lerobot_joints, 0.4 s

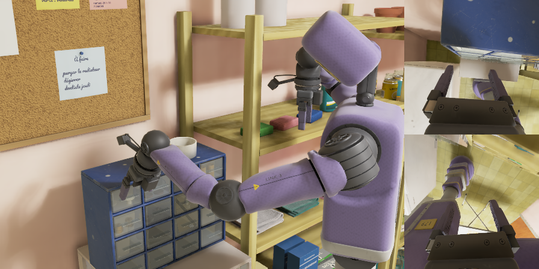R joints 105 71 -57 138 -50 114 -102, 184 -196 428, 0 0 -100, 0 -100 0, 68. L joints 63 21 -33 66 46 -82 -5, 529 130 297, 48 -24 -84, -45 -89 0, 68. Torso joints 561. Camera -44 994 779, 39 -87 -31, -91 -41 -1
{"right_j1.pos": 104.6, "right_j2.pos": 70.6, "right_j3.pos": -57.4, "right_j4.pos": 138.3, "right_j5.pos": -50.4, "right_j6.pos": 114.5, "right_j7.pos": -102.0, "right_grip.pos": 100, "left_j1.pos": 62.8, "left_j2.pos": 20.6, "left_j3.pos": -33.0, "left_j4.pos": 66.4, "left_j5.pos": 46.1, "left_j6.pos": -81.9, "left_j7.pos": -5.5, "left_grip.pos": 100, "t1.pos": 561.2}

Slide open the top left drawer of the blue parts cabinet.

{"right_j1.pos": 105.0, "right_j2.pos": 70.2, "right_j3.pos": -56.7, "right_j4.pos": 137.8, "right_j5.pos": -49.6, "right_j6.pos": 115.2, "right_j7.pos": -101.7, "right_grip.pos": 100, "left_j1.pos": 63.0, "left_j2.pos": 20.0, "left_j3.pos": -31.6, "left_j4.pos": 66.7, "left_j5.pos": 45.2, "left_j6.pos": -83.2, "left_j7.pos": -5.8, "left_grip.pos": 100, "t1.pos": 551.0}
